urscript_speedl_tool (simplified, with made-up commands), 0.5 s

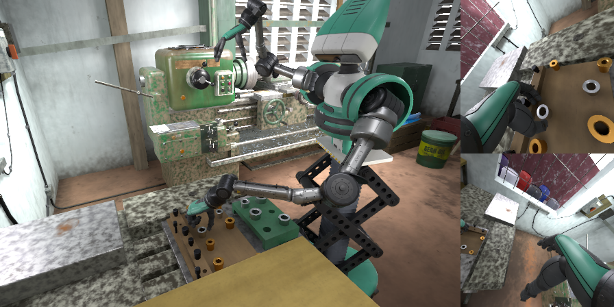R 4 97 1168, 0 100 0, -99 0 -11, 96, tips 15 -12 123, 21 106 124, 4 106 125, -13 107 122, -28 104 102. L -106 626 752, 0 100 0, 91 0 -41, 42, tips 15 -19 124, 24 -75 125, 6 -75 125, -10 -40 66, -22 -39 59. Base. Camera 683, 0 42 91, 100 1 0

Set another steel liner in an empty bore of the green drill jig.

right: speedl(in_tool([0.000, 0.000, 0.000, 0.00, 0.00, 0.00]), a=5)
right: rq_move(0)
right: set_thumb([0.000, 0.000, 0.000])
right: set_index([0.000, 0.000, 0.000])
right: set_middle([0.000, 0.000, 0.000])
right: set_ring([0.000, 0.000, 0.000])
right: set_little([0.000, 0.000, 0.000])
left: speedl(in_tool([-0.001, -0.001, 0.033, 0.00, 0.00, 0.00]), a=5)
left: rq_move(178)
left: set_thumb([-0.002, -0.014, 0.000])
left: set_index([0.000, 0.014, 0.000])
left: set_middle([0.000, 0.013, 0.000])
left: set_ring([0.000, 0.000, 0.000])
left: set_little([0.000, 0.000, 0.000])
set_base([0.000, 0.000, 0.000])
